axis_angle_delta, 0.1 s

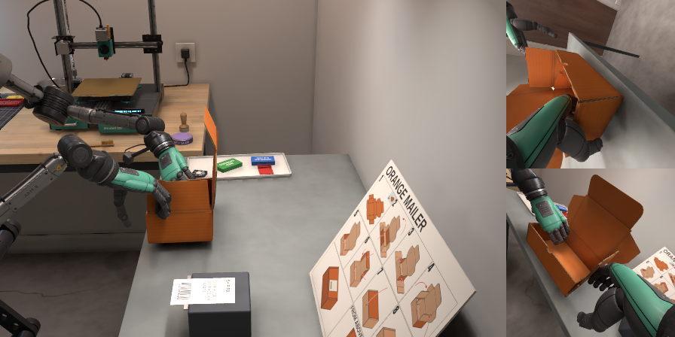R 499 -135 972, 9 5 -99, 89 45 10, 56, tips 15 12 124, 21 82 125, 4 83 125, -12 83 122, -28 85 109. L 586 109 885, 62 0 -79, 1 100 1, 35, tips 16 -20 124, 22 -72 125, 5 -68 124, -12 -69 121, -28 -68 109. Base. Camera 691 -1223 1571, 4 91 -41, 100 -4 -1

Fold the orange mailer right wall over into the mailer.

right position: 0.7 -0.7 -0.2; rotation: 0.00 0.00 1.00 1.9; gripper: 5.6; thumb: 0.0 -0.1 0.0; index: 0.1 0.1 0.1; middle: 0.0 0.0 0.0; little: 0.0 0.0 0.0
left position: 0.0 -0.5 -0.1; rotation: -0.13 0.97 0.20 3.0; gripper: 5.2; thumb: -0.1 0.5 0.0; index: -0.2 -1.6 -0.1; middle: 0.0 -0.8 0.1; ring: 0.0 -0.8 0.0; little: 0.0 -0.9 0.0
base: 0.0 0.0 0.0
